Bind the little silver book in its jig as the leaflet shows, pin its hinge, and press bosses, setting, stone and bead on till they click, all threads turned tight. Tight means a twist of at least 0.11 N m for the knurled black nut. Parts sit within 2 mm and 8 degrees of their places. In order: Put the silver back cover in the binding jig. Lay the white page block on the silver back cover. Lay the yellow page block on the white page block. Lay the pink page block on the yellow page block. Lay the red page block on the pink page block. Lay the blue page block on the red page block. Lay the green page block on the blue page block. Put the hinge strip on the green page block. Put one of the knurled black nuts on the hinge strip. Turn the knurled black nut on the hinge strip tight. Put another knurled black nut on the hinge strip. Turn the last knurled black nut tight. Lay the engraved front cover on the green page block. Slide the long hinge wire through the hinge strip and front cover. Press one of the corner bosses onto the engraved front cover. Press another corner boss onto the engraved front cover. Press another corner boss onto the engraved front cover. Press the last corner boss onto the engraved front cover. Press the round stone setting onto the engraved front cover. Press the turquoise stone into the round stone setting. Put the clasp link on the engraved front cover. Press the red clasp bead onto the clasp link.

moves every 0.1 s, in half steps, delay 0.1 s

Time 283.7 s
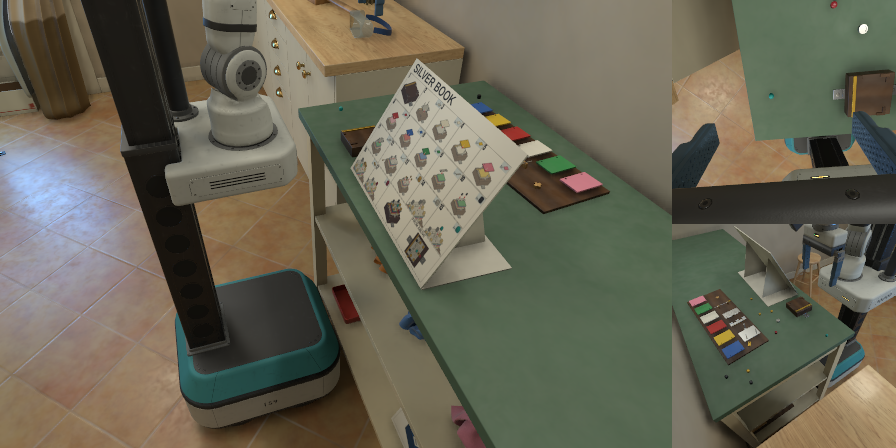C540 R520593578499600500531501405110e457504518

hold
R506494490
R519484477500498498500
R534470457502498494500
R546460440502498492500
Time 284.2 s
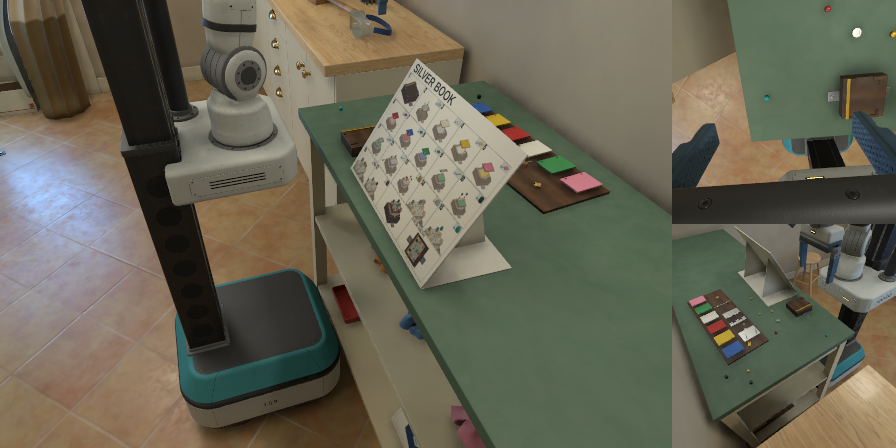C540 R523591574500600501532501405110e457504517

R553454430502498492500
R557452426502496492500
R559450426500496492500
R557450424500496490500
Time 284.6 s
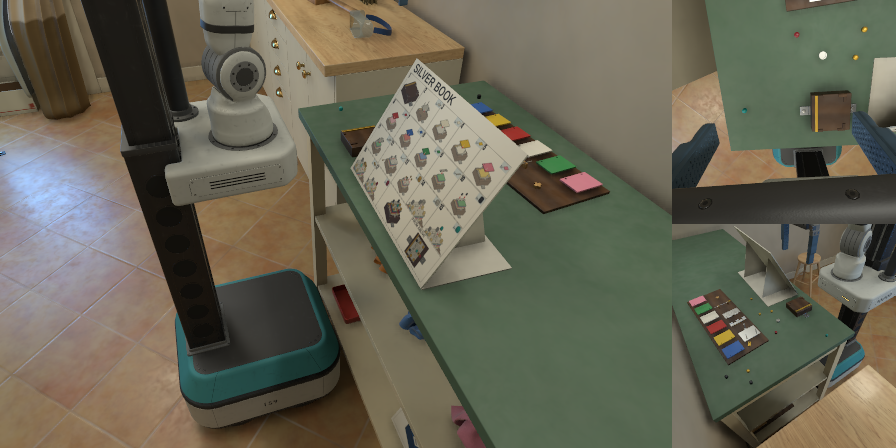C540 R534581560506600503534501406110e454503511

R557450426500496490500
R557452426502496492500
R555456430502498492500
R548460438500498492500
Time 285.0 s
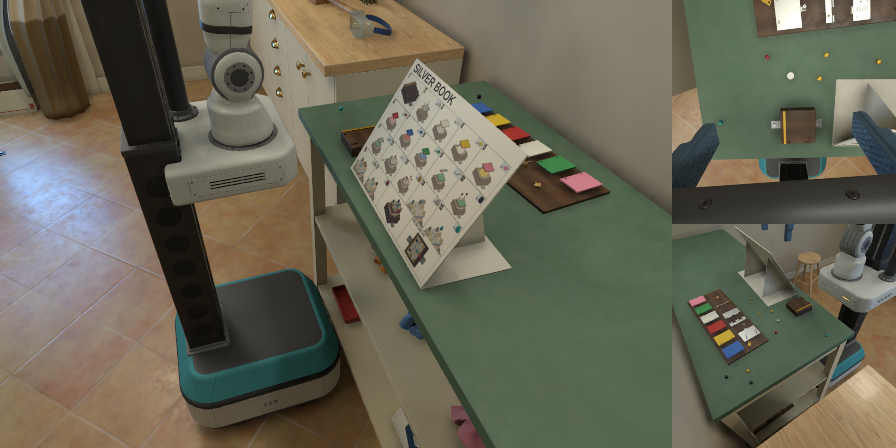C540 R546571544512599506537501407110e453503509

R536468453500498494500
R525478469500498496500
R515488481
R508494490
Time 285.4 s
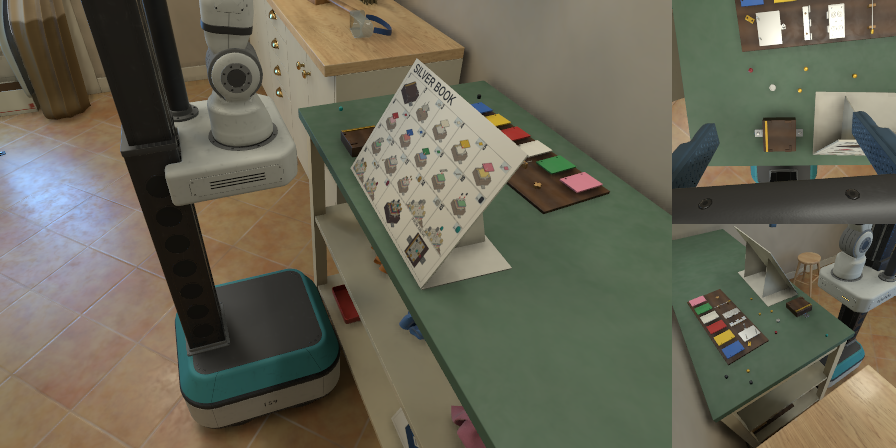C540 R553565536515599507539500408110e455503508

R502498496
hold
hold
R502502502500502500500
R508518506500510500500
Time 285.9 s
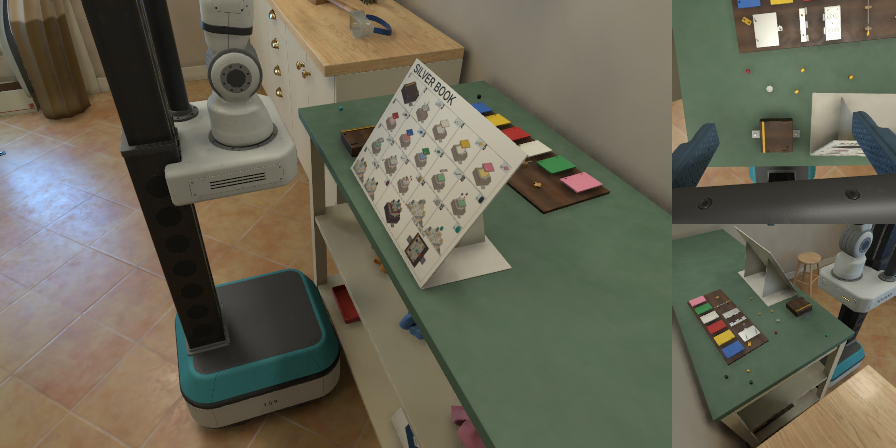C540 R554564535516599506538500408110e455503508

R516542511500522502496
R523568517500536504500
R531586523500548504493
R533598525500552504500
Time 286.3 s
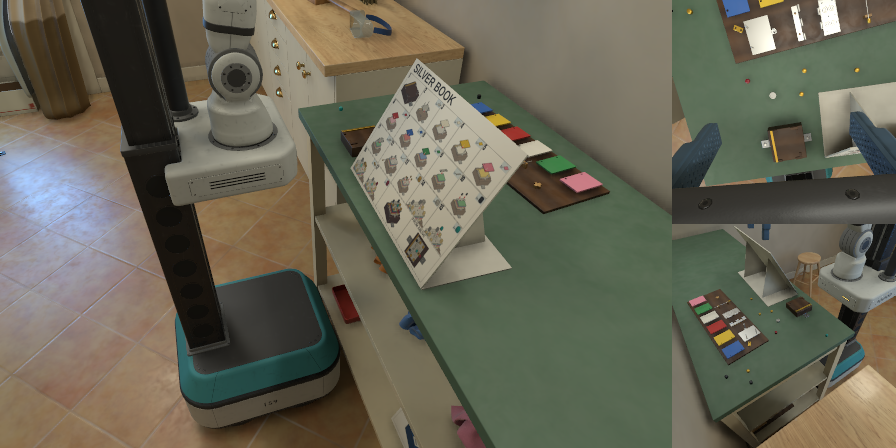C540 R558575537515599503519500402103e460504509

R533600527500552506497
R533598525500554506500
R533598527502554504497
R533598527502552504500
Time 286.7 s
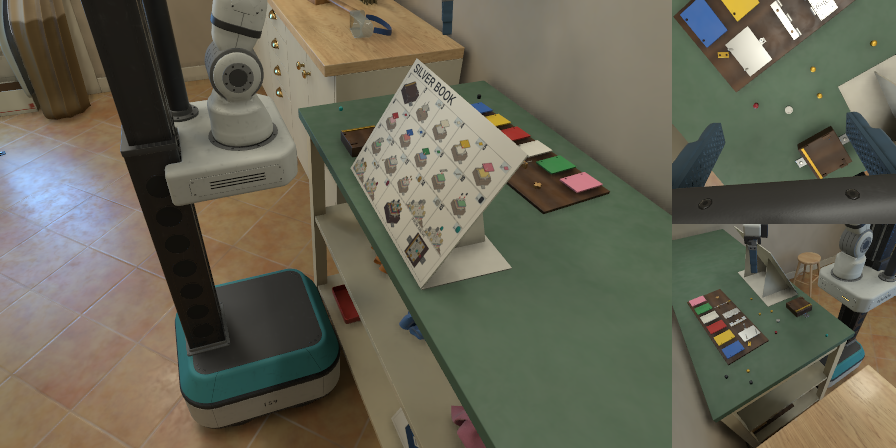C540 R565596543510599497480499402097e474508515

R531598525504552504497
R533600525504552504500
R533598527504552504497
R531598527504552502500
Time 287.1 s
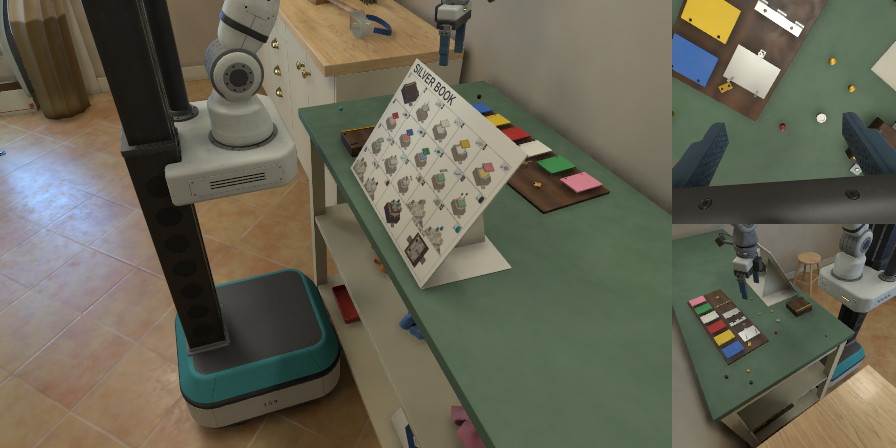C540 R572617549505600496445499417091e489516521

R531598527504552502500
R531598525506550502500
R531596525506546502496
R525584521504538500500
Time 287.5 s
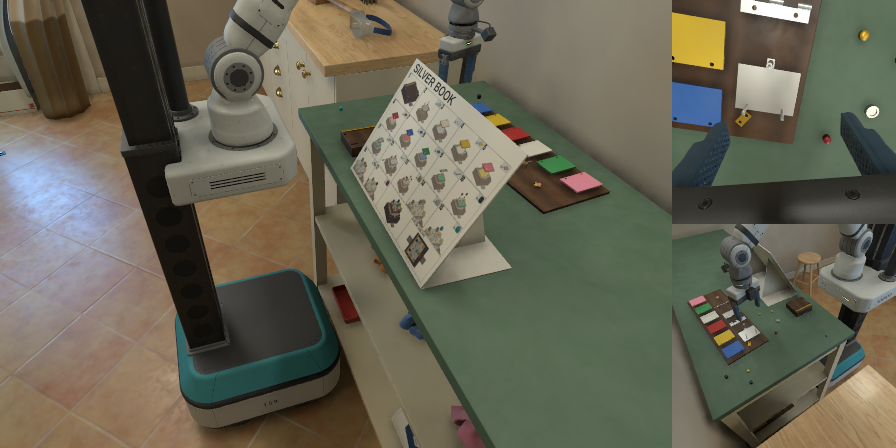C540 R579638554501600498418499443088e504527528

R517566517504530500500
R510542510504518500500
R506524502502510500500
R502510500
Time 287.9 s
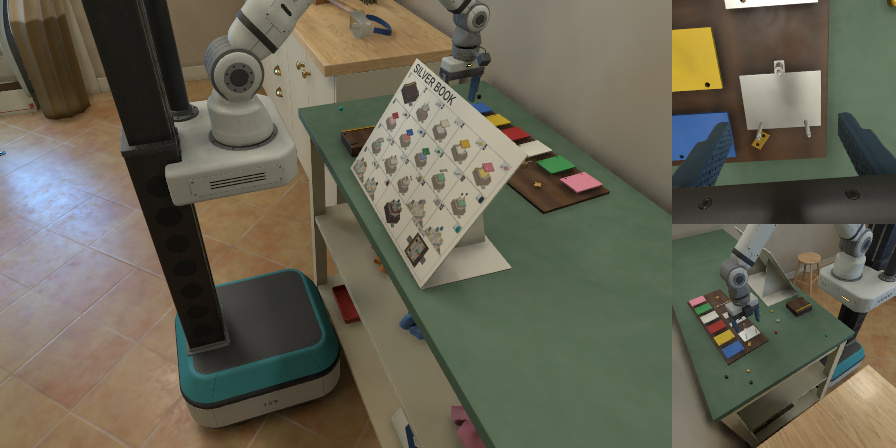C540 R582650557500600500409500460087e513536531

R500504500
hold
hold
hold
R500518496
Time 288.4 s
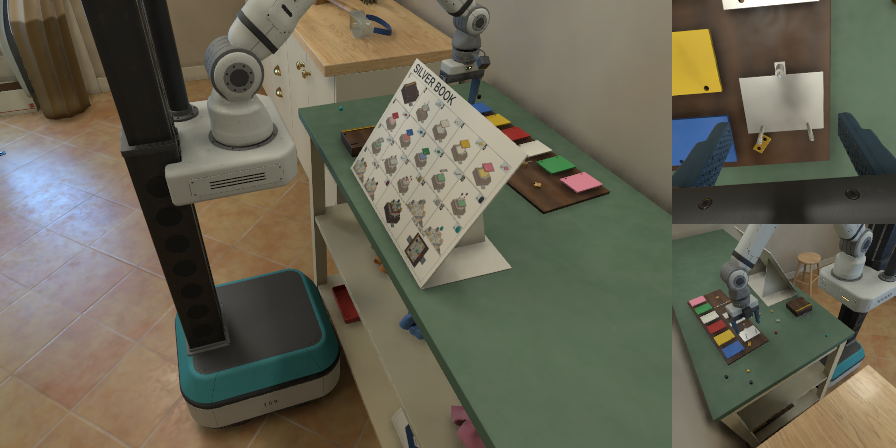C540 R582651557500600500408500461087e514537531

R502538494
R504550492
R502546494
R500530498
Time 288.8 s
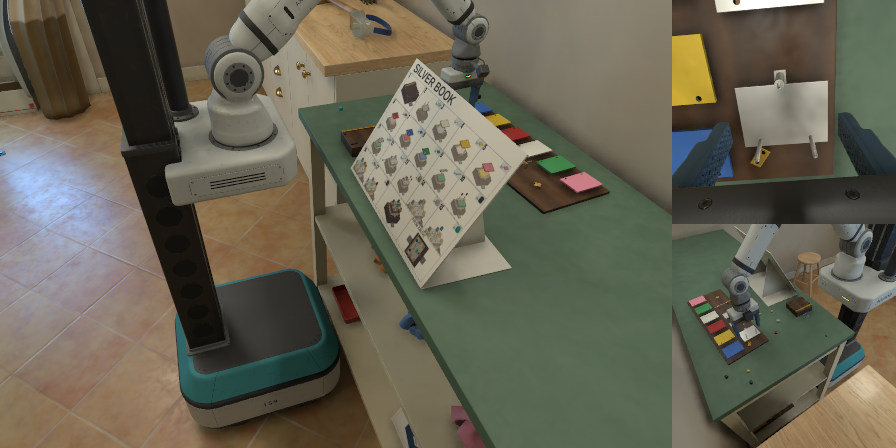C540 R583658556500600500408500461087e516540532

R500514500
R500504500
hold
hold
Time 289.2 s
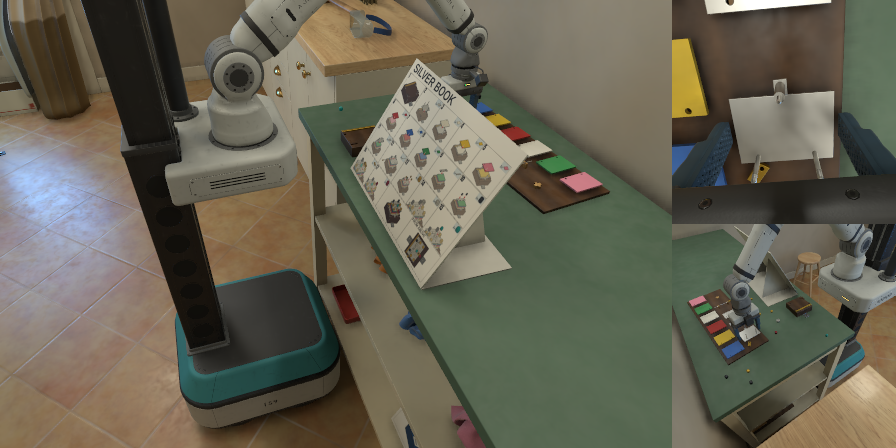C540 R583662556500600500408500461087e518542532

hold
R500500500500500500484
hold
hold
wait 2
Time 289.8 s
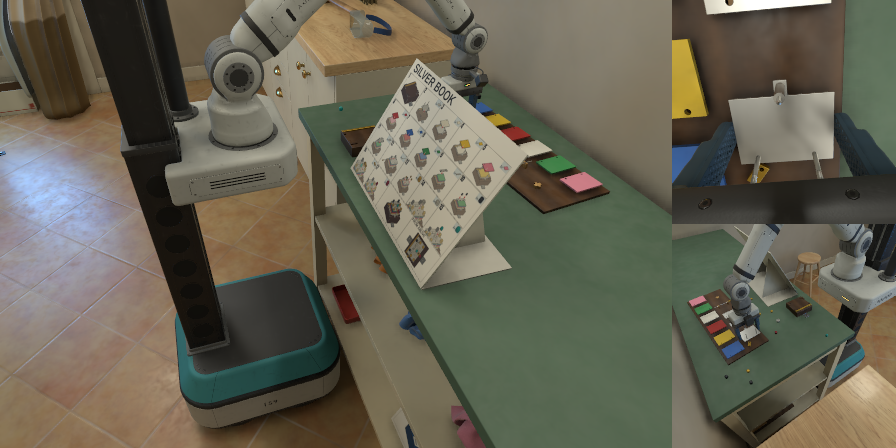C540 R583662556500600500408500461080e518542532

hold
R498488500
R496470500
R482450495
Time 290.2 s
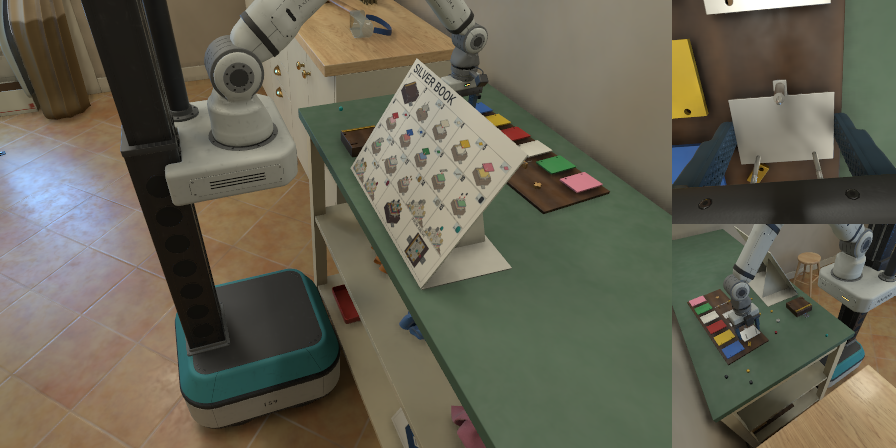C540 R583662556500600500408500461080e518542532

R458436486500502500500
R435432478500504500500
R419438471
R409452469500502500500
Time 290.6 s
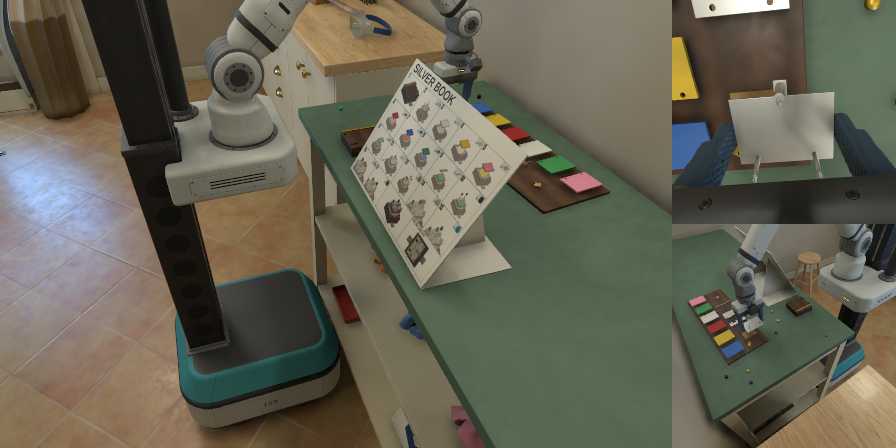C540 R575650553500600500408500462080e509531529

R403464468500504502500
R399478468
R399492466
R397504464500504500500
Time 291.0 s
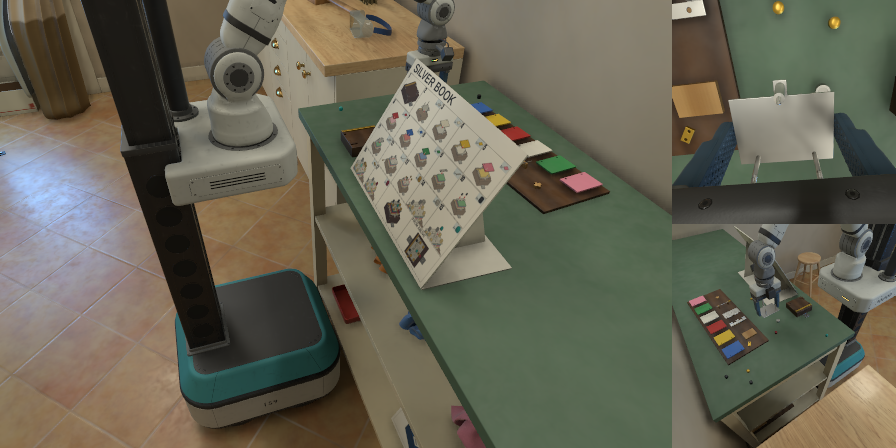C540 R555642547500600500407500464080e494519524

R397510462
R399512460
R403512458500502502500
R411516459500504502500
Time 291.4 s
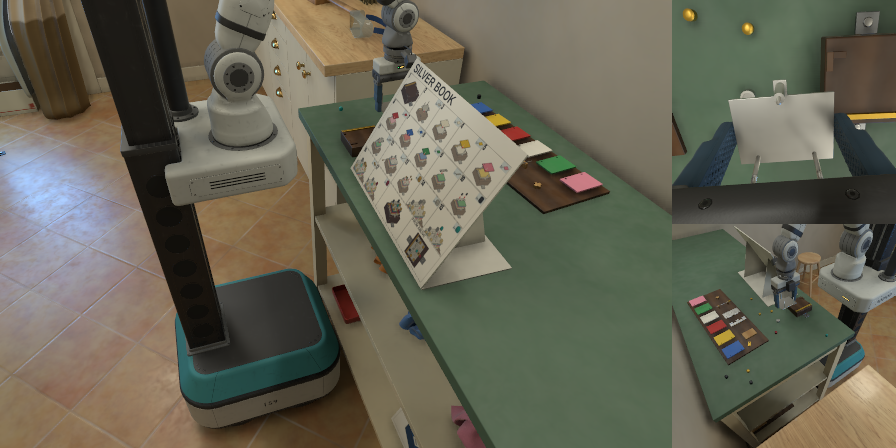C540 R534644539501600500406501465080e482512519

R425522463
R447526476
R470524487
R488518496
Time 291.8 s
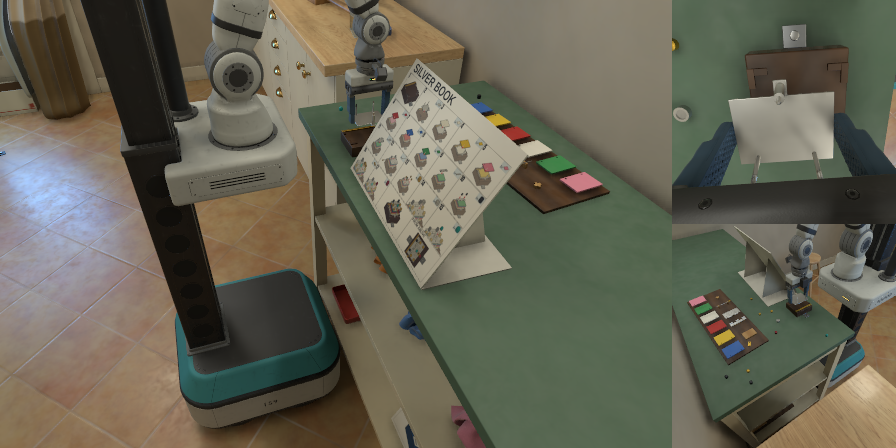C540 R518649531500600500406500467080e476509516

R496510498
hold
hold
hold
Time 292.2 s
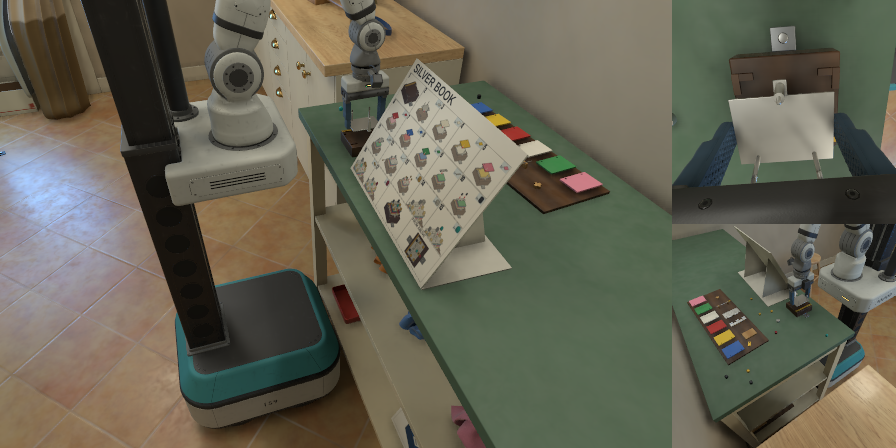C540 R516652531500600500406500467080e478510517

R500514496496502496500
R498526492492502490500
R498530492492502492500
R498522496496502494500
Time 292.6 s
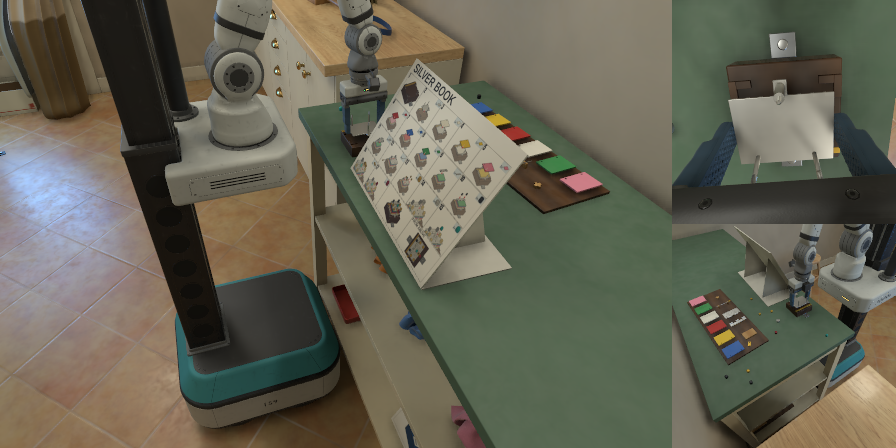C540 R516655529504600496405503468080e480511518

R498512498
R498504500
R498500502
R498500502
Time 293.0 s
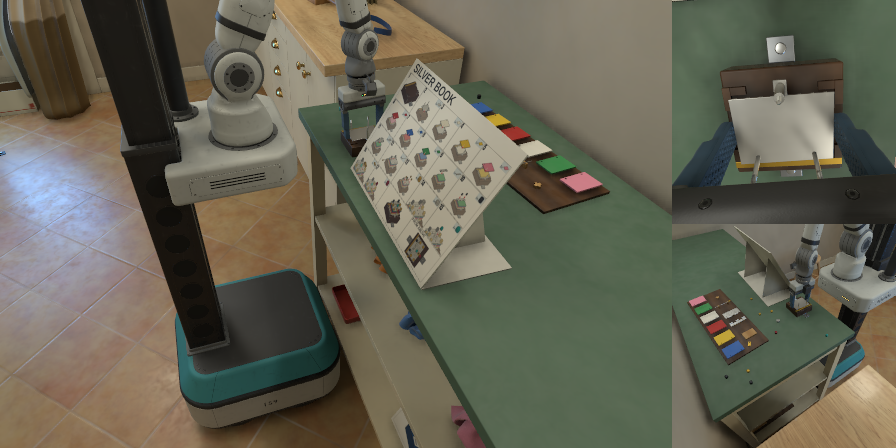C540 R516658529506600495405504469080e483512520

R498500502502500502500
R498502502504500504500
R498504502504500506500
R498504502504500506500
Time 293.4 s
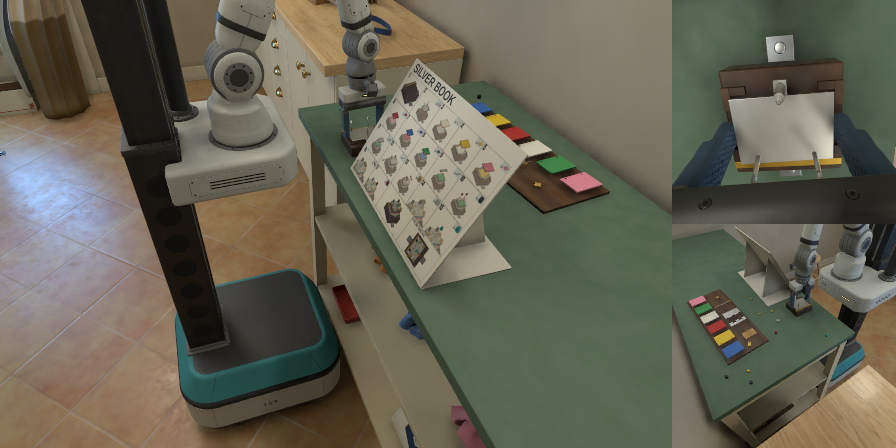C540 R516658529504600497405503468080e484512520

R500504502504500504500
R500504500504500504500
hold
hold
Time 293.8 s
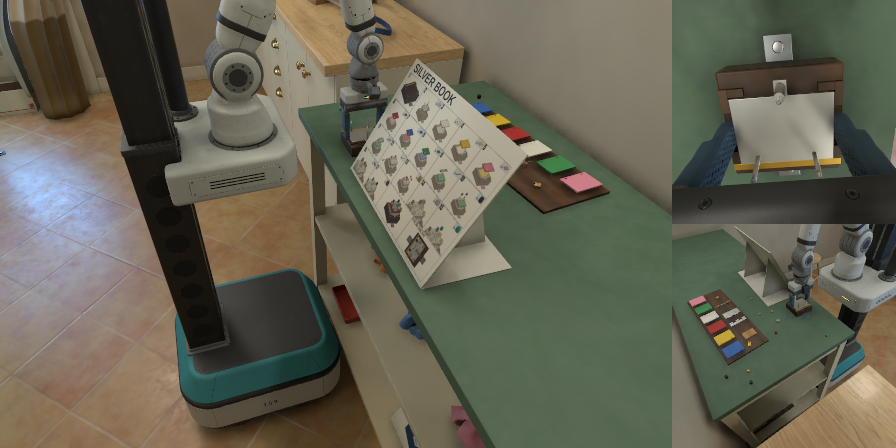C540 R516659529500600499405500469080e485513519

hold
R500502500500500498510
R500502500500500498508
hold
hold
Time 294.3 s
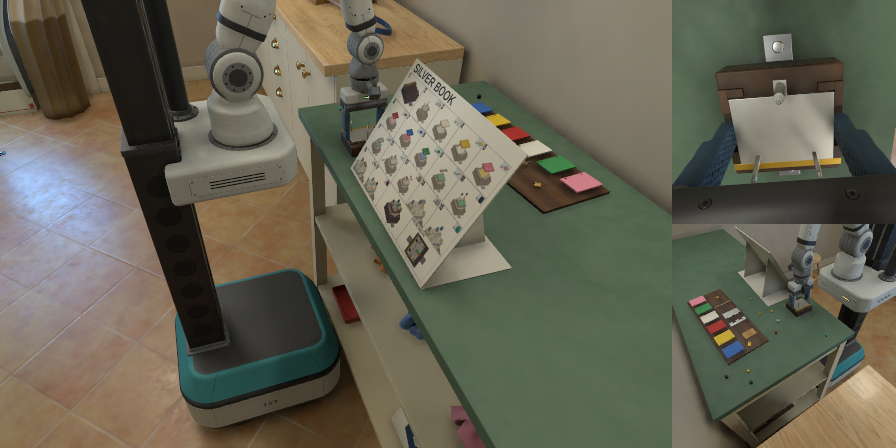C540 R516659529501600499405500469082e485513519

hold
hold
R496490500
R496468498
R500448500
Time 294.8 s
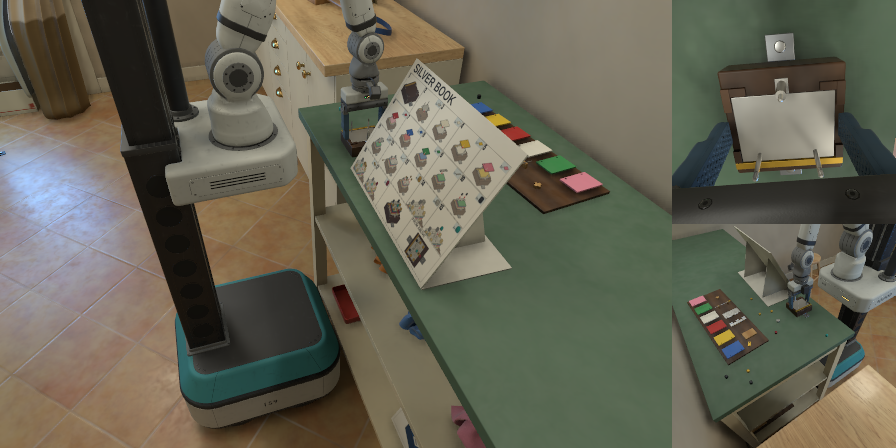C540 R516658529501600499405500469088e484513519

R504440502500498500500
R525450515498490502495
R555466530494478504500
R580482545492468504489
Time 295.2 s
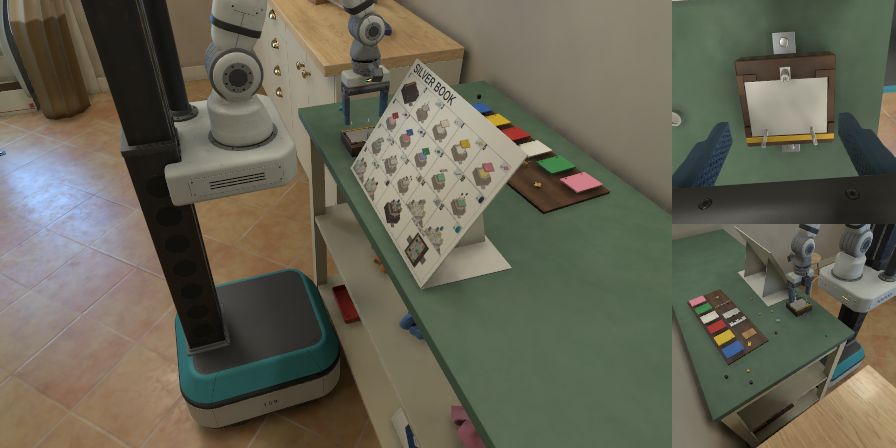C540 R518647530501600499406500466088e474508515

R596492552492462504500
R602494546494458504496
R609492536496454502500
R611486516498452500500
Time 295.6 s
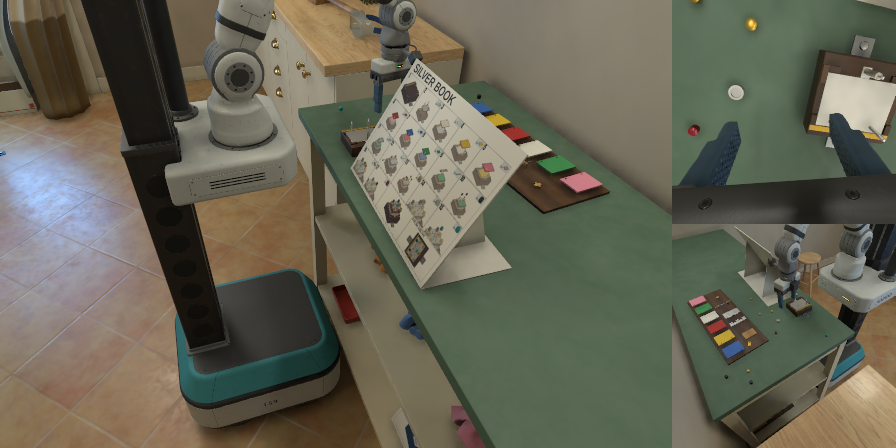C540 R537644540499600493419495442073e484513522

R610478496500452500500
R607472480502454502500
R603468466504454502500
R602474458504454504497
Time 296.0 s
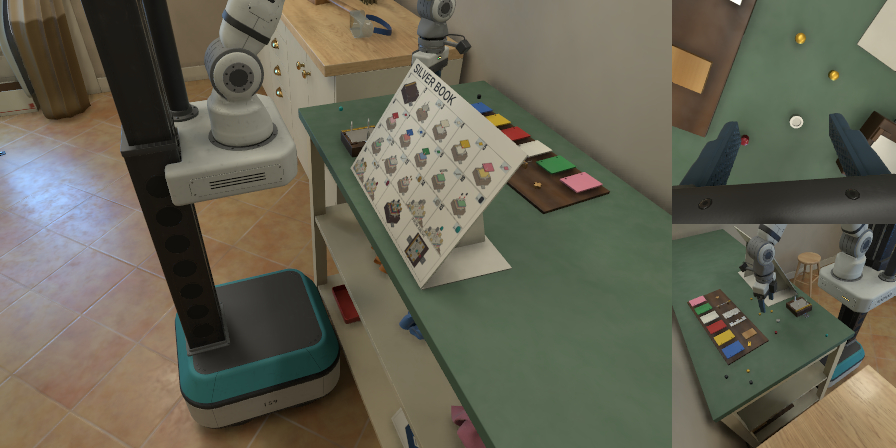C540 R560640541500600493443494418073e495519522

R604482454504452504500
R604498454504450504500
R604512456504450506500
R602524458504452506500
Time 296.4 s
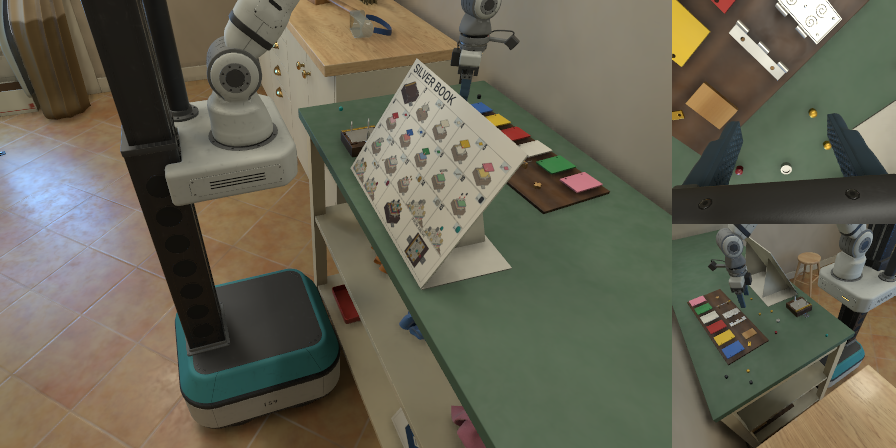C540 R582636532498600497475496403070e507527518

R600536460504452506500
R597544461502452506500
R593552461500454506500
R585554467500458506500
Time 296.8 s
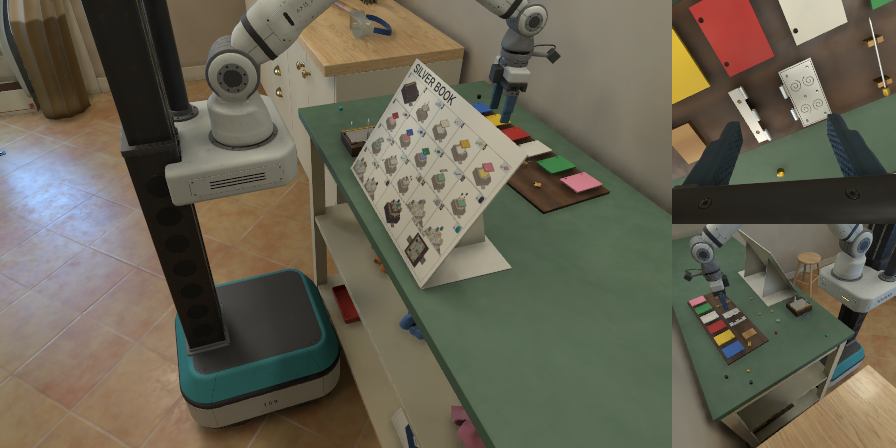C540 R603642523494600498511499401070e524545514

R573554471500464506500
R555546480500474502500
R530536489500486500500
R512520494500494500500
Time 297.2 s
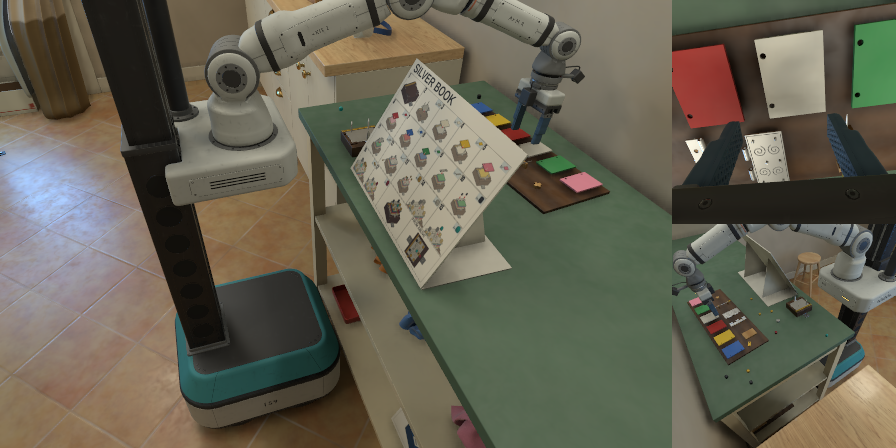C540 R619653517490599496537500407070e537568512

R504510498
hold
R500500500
hold
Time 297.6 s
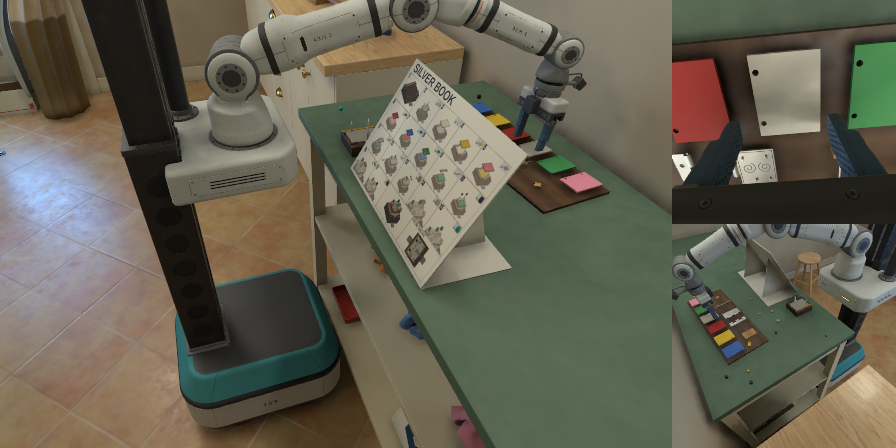C540 R621656517490599496539500408070e538572512

hold
hold
R504514496500500498497
R506528494
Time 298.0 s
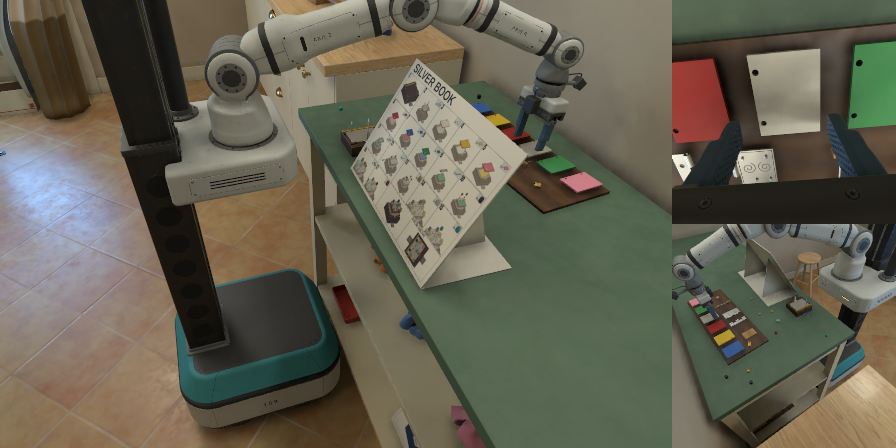C540 R621656517490599496539500408070e538572512

R506526494
R502514498
hold
R498502500
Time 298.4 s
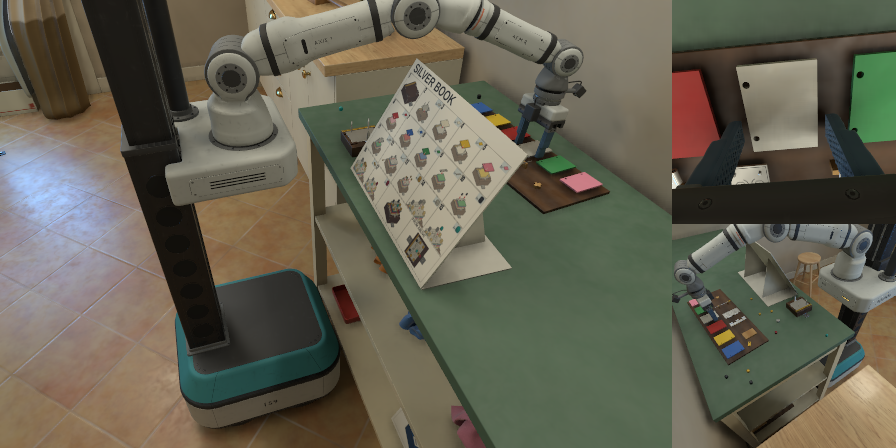C540 R622661516491600496539500408067e539575511

R500500500
hold
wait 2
R500500500500500500479
hold
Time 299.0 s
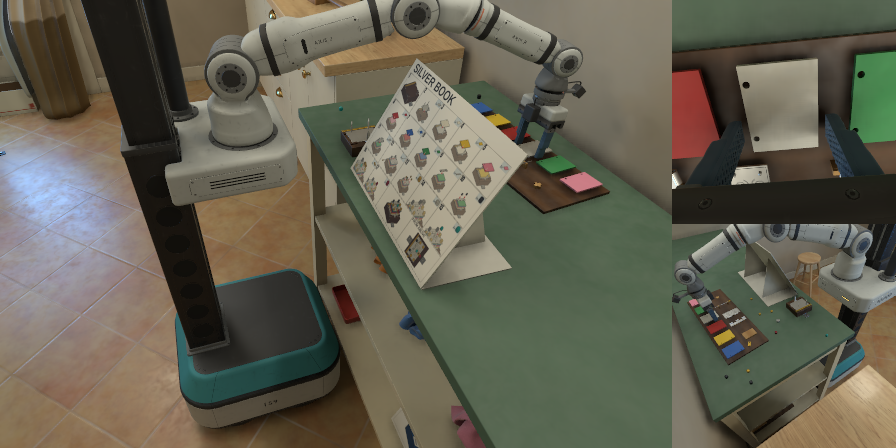C540 R622661516491600496539500408067e539575511

hold
hold
hold
hold
R498486500
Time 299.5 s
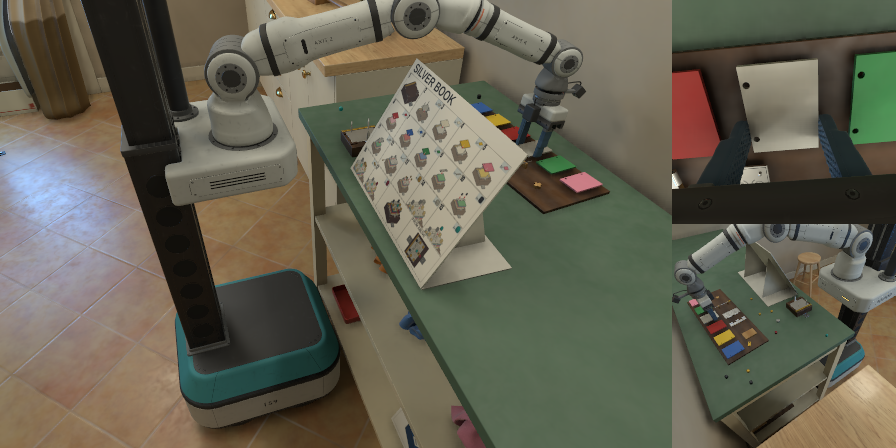C540 R622661516491600496539500408055e539575511

R496466502
R480446505
R451434514498500500500
R425436521496502500500
